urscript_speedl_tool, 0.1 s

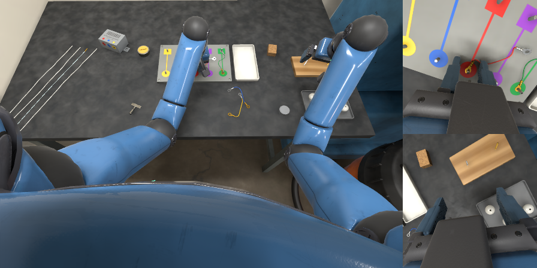R 391 497 479, 16 86 49, 95 0 -31, 94. L -30 614 553, -6 97 25, 97 0 23, 35. Camera 642, 0 92 40, 100 0 0

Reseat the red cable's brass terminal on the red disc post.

speedl(in_tool([-0.001, 0.000, 0.000, 0.00, 0.00, 0.00]), a=5) # right
rq_move(0) # right
speedl(in_tool([-0.001, 0.000, 0.000, 0.00, 0.00, 0.00]), a=5) # left
rq_move(159) # left
